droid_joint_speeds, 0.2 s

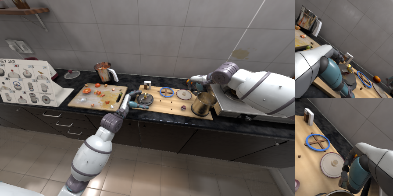R joints 93 55 -72 104 61 -57 26, 776 -215 59, 0 -1 -100, 90 43 0, 7, tips 24 37 132, 27 76 135, 9 55 79. L joints 17 19 -7 127 17 -33 75, 653 125 49, 55 -78 -30, -83 -54 -13, 114, tips 21 11 153, 30 -122 155, 6 -125 154. Torso joints 441. Base. Head 10 47. Camera 213 14 546, 67 12 -73, 17 -99 0

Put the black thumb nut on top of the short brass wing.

[0.12, -0.26, -0.04, 0.02, 0.66, 0.02, -1.08, 1.00, 0.000, 0.000, 0.000, 0.000, 0.000, 0.000, 0.000, 0.000, 0.000, 0.07, -0.10, -0.08, -0.09, -0.09, 0.00, -0.03, 0.11, 0.000, -0.009, -0.002, 0.000, 0.010, -0.002, 0.001, -0.021, -0.002, 0.003, 0.000, 0.000, 0.00, 0.00, 0.00]
